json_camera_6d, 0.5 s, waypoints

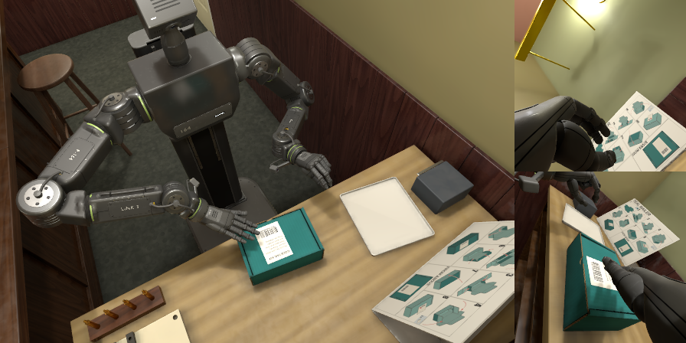R -79 166 969, 21 59 78, 95 7 -30, 24, tips 46 88 62, 22 119 84, 4 129 85, -14 119 86, -33 104 72. L 196 38 968, 63 78 -5, -16 19 97, 16, tips 13 -25 104, 20 -54 105, 6 -53 105, -8 -34 55, -18 -33 50. Base. Camera 1818, -10 -58 -81
{"right": {"position": [-0.079, 0.166, 0.969], "rotation": [0.230, -0.805, 0.547, 0.951, 0.067, -0.302], "gripper": 0.024, "thumb": [0.046, 0.088, 0.062], "index": [0.022, 0.119, 0.084], "middle": [0.004, 0.129, 0.085], "ring": [-0.014, 0.119, 0.086], "little": [-0.033, 0.104, 0.072]}, "left": {"position": [0.196, 0.038, 0.968], "rotation": [-0.762, 0.600, -0.243, -0.158, 0.192, 0.969], "gripper": 0.016, "thumb": [0.013, -0.025, 0.104], "index": [0.020, -0.054, 0.105], "middle": [0.006, -0.053, 0.105], "ring": [-0.008, -0.034, 0.055], "little": [-0.018, -0.033, 0.050]}, "base": [0.000, 0.000, 0.000]}

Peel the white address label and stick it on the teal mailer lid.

{"right": {"position": [-0.171, 0.194, 0.930], "rotation": [0.350, -0.783, 0.515, 0.914, 0.165, -0.370], "gripper": 0.023, "thumb": [0.046, 0.088, 0.062], "index": [0.023, 0.121, 0.080], "middle": [0.004, 0.129, 0.085], "ring": [-0.014, 0.121, 0.082], "little": [-0.033, 0.104, 0.072]}, "left": {"position": [0.196, 0.039, 0.968], "rotation": [-0.762, 0.601, -0.243, -0.157, 0.192, 0.969], "gripper": 0.016, "thumb": [0.013, -0.025, 0.104], "index": [0.020, -0.054, 0.105], "middle": [0.006, -0.053, 0.105], "ring": [-0.009, -0.034, 0.055], "little": [-0.018, -0.033, 0.050]}, "base": [0.000, 0.000, 0.000]}
